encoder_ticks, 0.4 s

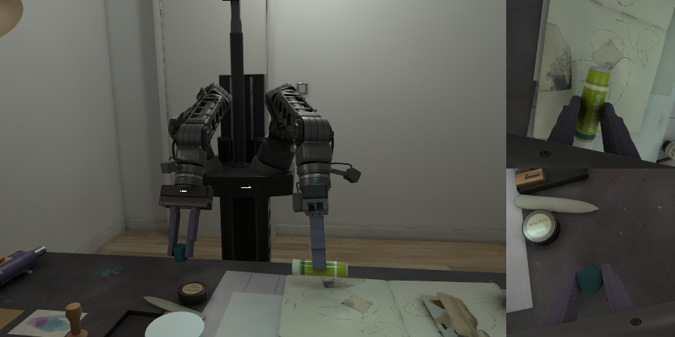R joints -48 79 -63 61 44 45 5, 729 3 49, 43 -2 -90, -6 -100 0, 29. L joints -11 67 -47 45 28 50 69, 785 300 64, 41 6 -91, 91 -6 41, 28. Torso joints 474. Camera 1437 269 378, -97 -14 -19, -14 99 -2
1499,2951,1332,2743,2545,2564,2100,29,1923,2811,1509,2556,2370,2616,2833,28,474

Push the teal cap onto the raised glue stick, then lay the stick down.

1494,2926,1327,2726,2534,2604,2118,0,1887,2742,1529,2646,2329,2572,2657,0,474
